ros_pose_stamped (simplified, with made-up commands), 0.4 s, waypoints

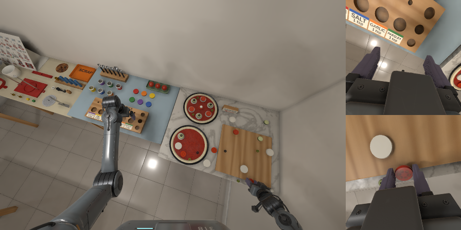R 127 -492 881, 39 -13 -91, -31 -95 0, 38. L 509 302 1007, 0 0 -100, 0 -100 0, 94. Base. Head 0 68. Camera 217 0 1782, 37 0 -93, 0 -100 0
right_pose: {position: {x: 0.1266, y: -0.4920, z: 0.8814}, orientation: {x: 0.965, y: -0.152, z: 0.208, w: 0.035}}
right_gripper: {position: 0.0384}
left_pose: {position: {x: 0.5093, y: 0.3025, z: 1.0065}, orientation: {x: 1.000, y: 0.000, z: 0.000, w: 0.000}}
left_gripper: {position: 0.0940}
base: {forward: 0.0000, left: 0.0000, turn_left: 0.000}
head: {pan: 0.000, tilt: 1.188}

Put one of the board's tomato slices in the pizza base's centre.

right_pose: {position: {x: 0.2139, y: -0.3617, z: 0.9062}, orientation: {x: 0.976, y: -0.183, z: 0.113, w: 0.020}}
right_gripper: {position: 0.0383}
left_pose: {position: {x: 0.5097, y: 0.3028, z: 1.0068}, orientation: {x: 1.000, y: 0.000, z: 0.000, w: 0.000}}
base: {forward: 0.0000, left: 0.0001, turn_left: 0.000}
